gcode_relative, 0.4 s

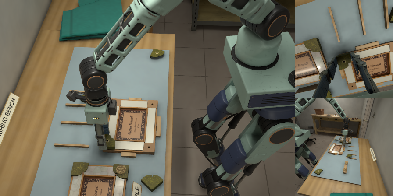R 535 166 70, 0 -1 -100, -16 -99 1, 47. Base. Camera 457 893 1037, -6 -67 -74, -100 10 -1

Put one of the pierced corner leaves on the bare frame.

G91 G1 X-1.1 Y-0.1 Z-2.2 A-0.1 B-0.1 C-0.6 S39.6
